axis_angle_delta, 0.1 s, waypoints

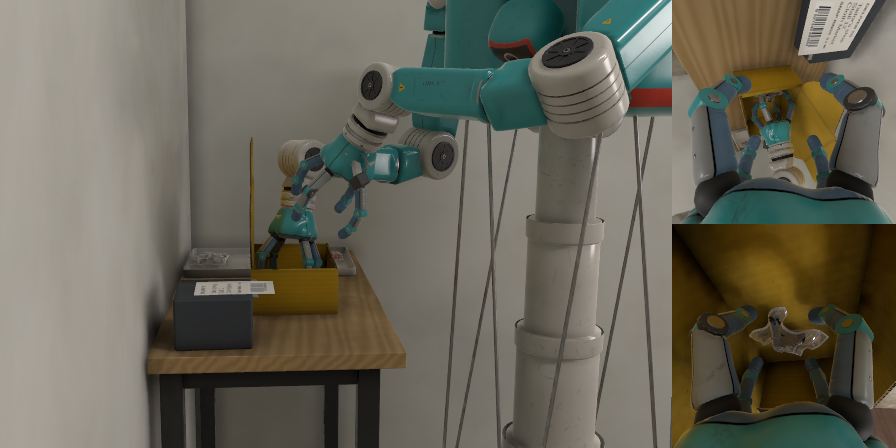R 398 -246 34, 20 10 -98, -11 99 8, 79, tips 0 -45 123, 42 0 123, 0 47 123, -47 0 123. L 417 -86 183, 25 -48 -84, 90 44 1, 93, tips 0 55 124, 52 0 123, 0 -51 123, -52 0 123. Base. Camera 976 972 368, -48 -86 -17, -88 48 1

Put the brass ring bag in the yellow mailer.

right position: 0.0 0.0 0.8; rotation: 0.49 -0.87 -0.08 0.4; gripper: 8.0; thumb: 0.0 -0.2 0.0; index: 0.5 0.0 -0.1; middle: 0.0 -0.1 0.0; ring: 0.0 0.0 0.0
left position: 0.0 0.0 0.0; gripper: 8.5; thumb: 0.0 -0.3 0.0; index: -0.8 0.0 0.0; middle: 0.0 0.8 0.0; ring: 0.8 0.0 0.0
base: 0.1 0.0 0.1
